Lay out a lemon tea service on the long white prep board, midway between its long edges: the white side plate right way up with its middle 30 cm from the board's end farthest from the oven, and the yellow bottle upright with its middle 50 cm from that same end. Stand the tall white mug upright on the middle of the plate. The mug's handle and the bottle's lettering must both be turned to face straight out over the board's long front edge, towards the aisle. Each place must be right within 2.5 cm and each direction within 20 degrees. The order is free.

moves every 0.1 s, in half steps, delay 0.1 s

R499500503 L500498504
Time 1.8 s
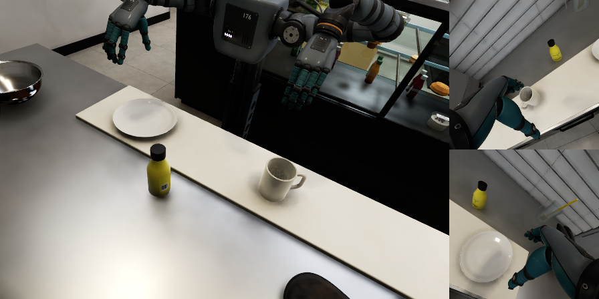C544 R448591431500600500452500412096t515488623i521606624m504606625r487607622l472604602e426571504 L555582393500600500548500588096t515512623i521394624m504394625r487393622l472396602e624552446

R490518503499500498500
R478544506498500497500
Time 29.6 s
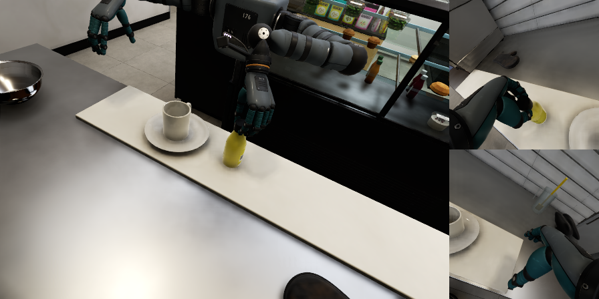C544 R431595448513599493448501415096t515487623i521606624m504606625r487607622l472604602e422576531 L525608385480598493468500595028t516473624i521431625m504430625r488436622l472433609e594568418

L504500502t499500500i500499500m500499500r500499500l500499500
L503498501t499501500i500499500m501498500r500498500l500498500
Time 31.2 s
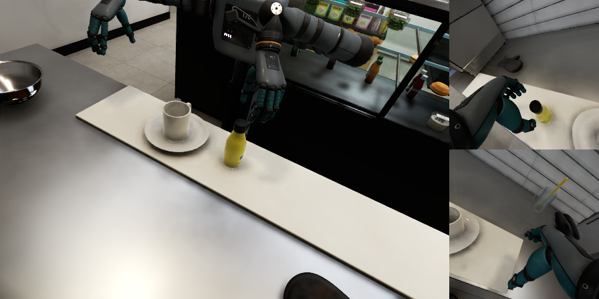C544 R431595448513599493448501415096t515487623i521606624m504606625r487607622l472604602e422576531 L531591388482598494472501596065t515493624i521413625m504413625r487413622l473411609e599561422

L564448528501514495500
L550462522500510496500
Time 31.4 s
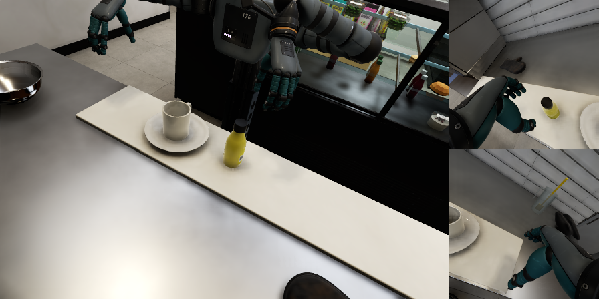C544 R431595448513599493448501415096t515487623i521606624m504606625r487607622l472604602e422576531 L537586391483598495476501597065t515493624i521413625m504413625r487413622l473411609e602560423

L529478514501506497500
L510492506
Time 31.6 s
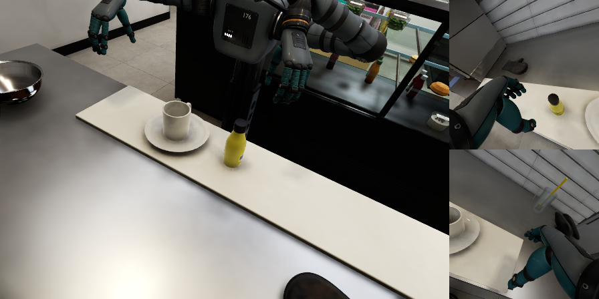C544 R431594448513599493448501415096t515487623i521606624m504606625r487607622l472604602e422576531 L542582393484599496480501598065t515493624i521413625m504413625r487413622l473411609e607560426

hold
hold
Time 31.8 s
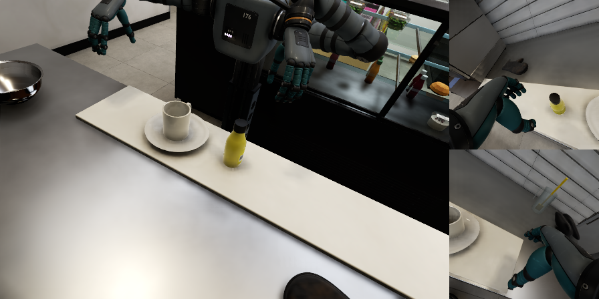C544 R431595448513599493448501415096t515487623i521606624m504606625r487607622l472604602e422576531 L542582393484599496480501598065t515493624i521413625m504413625r487413622l473411609e607560426

hold
hold
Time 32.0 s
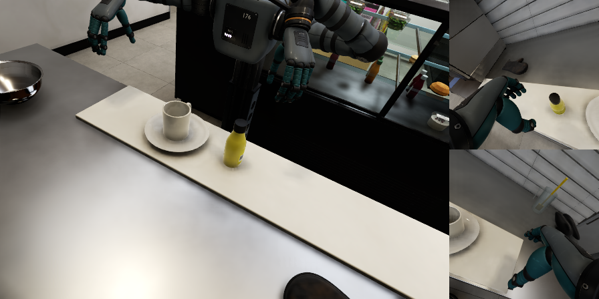C544 R431595447513599493448501415096t515487623i521606624m504606625r487607622l472604602e422576531 L542582393485599496480501598065t515493624i521413625m504413625r487413622l473411609e607560426

hold
hold
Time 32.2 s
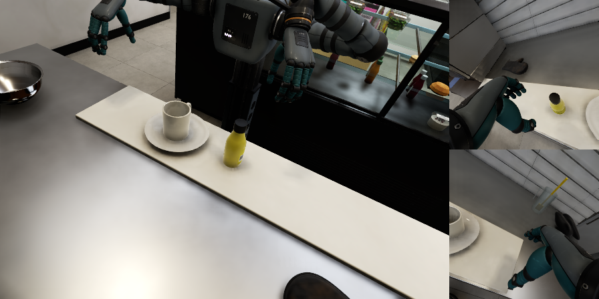C544 R431595448513599493448501415096t515487623i521606624m504606625r487607622l472604602e422576531 L542582393485599496480501598065t515493624i521413625m504413625r487413622l473411609e607560426

hold
hold
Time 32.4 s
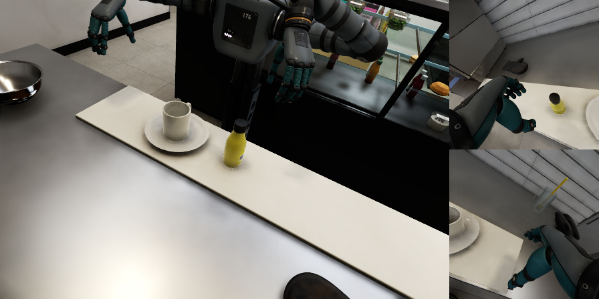C544 R431595448513599493448501415096t515487623i521606624m504606625r487607622l472604602e422576531 L542582393485599496480501598065t515493624i521413625m504413625r487413622l473411609e607560426

hold
hold
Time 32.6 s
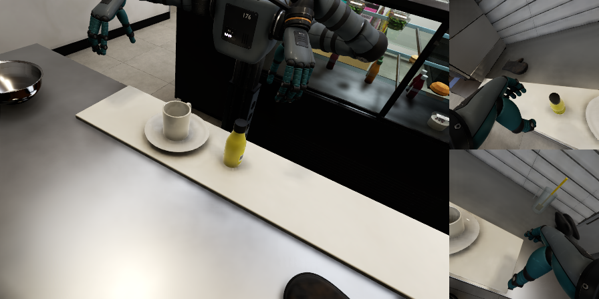C544 R431595448513599493448501415096t515487623i521606624m504606625r487607622l472604602e422576531 L542582393485599496480501598065t515493624i521413625m504413625r487413622l473411609e607560426

done
